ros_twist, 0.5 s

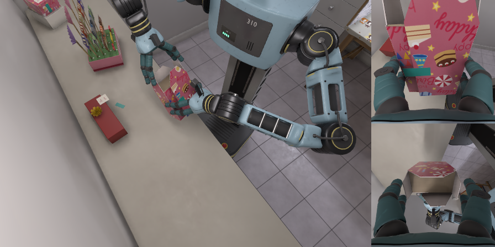R 394 -108 1144, -1 49 -87, -100 -1 1, 112, tips 19 -66 131, 19 66 131, -19 66 131, -19 -66 131. L 393 -27 1054, 1 -83 -55, -100 -1 -1, 111, tips 19 61 131, 19 -67 130, -19 -66 131, -19 61 131. Base. Camera 683 261 1680, -31 -30 -90, -67 75 -2

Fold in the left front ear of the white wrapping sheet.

right_twist: {linear: {x: -0.044, y: 0.010, z: -0.015}, angular: {x: 0.00, y: 0.00, z: 0.00}}
right_gripper: {position: 0.112}
right_thumb: {thumb_x: 0.000, thumb_y: 0.000, thumb_z: 0.000}
right_index: {index_x: 0.000, index_y: 0.000, index_z: 0.000}
right_middle: {middle_x: 0.000, middle_y: 0.000, middle_z: 0.000}
right_ring: {ring_x: 0.000, ring_y: 0.000, ring_z: 0.000}
left_twist: {linear: {x: -0.001, y: 0.001, z: 0.000}, angular: {x: 0.00, y: 0.00, z: 0.00}}
left_gripper: {position: 0.096}
left_thumb: {thumb_x: 0.000, thumb_y: 0.000, thumb_z: 0.000}
left_index: {index_x: 0.000, index_y: 0.000, index_z: 0.000}
left_middle: {middle_x: 0.000, middle_y: 0.000, middle_z: 0.000}
left_ring: {ring_x: 0.000, ring_y: 0.000, ring_z: 0.000}
cmd_vel: {linear: {x: 0.000, y: 0.000}, angular: {z: 0.000}}
